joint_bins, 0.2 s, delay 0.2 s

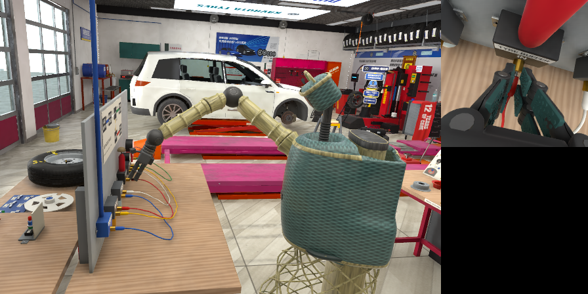R joints 127 20 36 86 118 37 32, 947 -112 133, 44 13 -89, 27 -96 0, 12. Torso joints 517. Base. Camera 359 1366 725, 10 -96 -26, -99 -11 6

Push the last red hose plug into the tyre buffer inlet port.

127 127 128 126 127 126 129 0 128 128 128 128
